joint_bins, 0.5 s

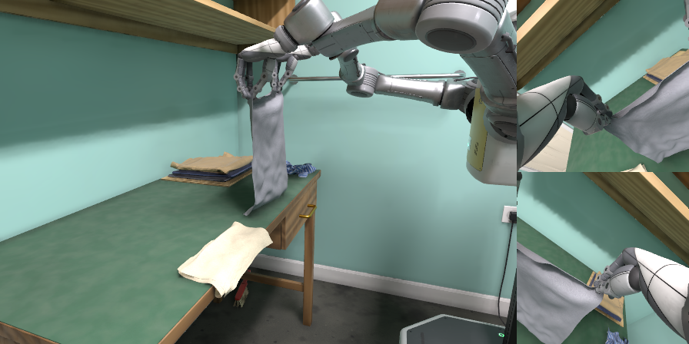R joints 96 24 -56 94 45 -99 76, 697 91 1162, 28 1 -96, 96 4 28, 0, tips 18 50 134, 27 59 137, 7 55 136, -12 51 131. L joints 107 85 -91 116 67 -56 64, 696 317 1151, 28 0 -96, -96 3 -28, 0, tips 17 -43 133, 26 -54 136, 6 -48 134, -11 -51 131. Torso joints 610. Base. Camera 335 1139 1171, 37 -90 -25, -93 -38 -1

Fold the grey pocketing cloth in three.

122 128 131 146 132 114 138 0 128 128 128 128 128 128 128 128 128 128 128 128 126 137 129 145 129 122 133 0 128 128 128 128 128 128 128 128 128 128 128 128 128 128 128 128
